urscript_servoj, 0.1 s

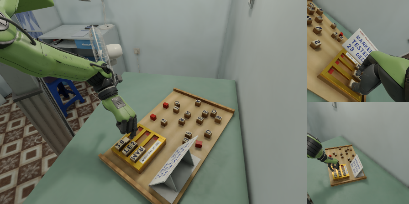R joints -54 60 112 -75 114, 148 -519 898, -20 -15 -97, 30 -95 9, 13, tips 15 29 123, 15 68 125, 6 45 63, -11 43 56. Torso joints 861. Base. Camera 46 -919 1361, 37 67 -64, 84 -54 -8
servoj([-0.9466, 1.0433, 1.9576, -1.3163, 1.9833])
rq_move(222)
set_thumb([0.015, 0.029, 0.123])
set_index([0.015, 0.068, 0.125])
set_middle([0.006, 0.045, 0.063])
set_ring([-0.011, 0.043, 0.056])
set_torso([0.861])
set_base([0.000, 0.000, 0.0000])

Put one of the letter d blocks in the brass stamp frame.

servoj([-0.8740, 1.0690, 1.9790, -1.3747, 1.9602])
rq_move(220)
set_thumb([0.015, 0.026, 0.124])
set_middle([0.006, 0.043, 0.072])
set_ring([-0.010, 0.041, 0.063])
set_base([0.000, 0.000, 0.0001])
